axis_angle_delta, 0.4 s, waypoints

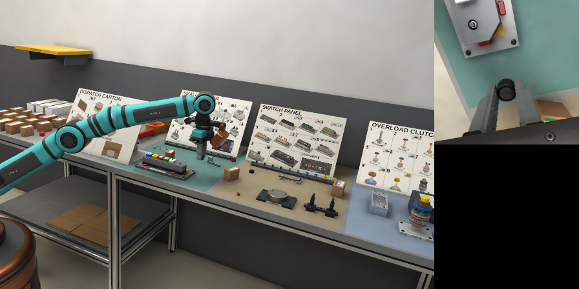R 518 -893 100, 0 -1 -100, 100 5 0, 22. Base. Camera -656 -1514 601, 86 40 -32, 45 -89 9

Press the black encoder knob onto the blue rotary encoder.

position: -2.3 6.1 1.1; rotation: 1.00 -0.01 -0.01 0.6; gripper: 0.0
base: 0.0 0.0 0.0
